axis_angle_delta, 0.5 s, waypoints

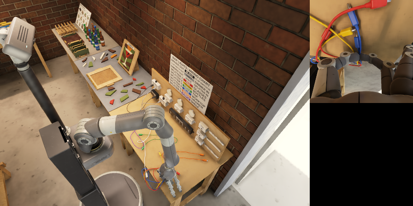R 383 -307 861, -17 -5 -98, 14 -99 2, 0, tips 0 -17 157, 30 119 162, 0 3 159, -30 117 163. Base. Camera 19 -713 2280, 38 56 -74, 83 -56 0

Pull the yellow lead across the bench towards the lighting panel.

position: 4.2 0.0 3.2; rotation: 0.96 0.28 0.00 1.3; thumb: 0.0 1.6 -0.9; index: 0.0 -1.3 0.9; middle: 0.0 -2.3 -1.7; ring: 0.0 -1.4 0.9
base: 0.0 0.0 0.0
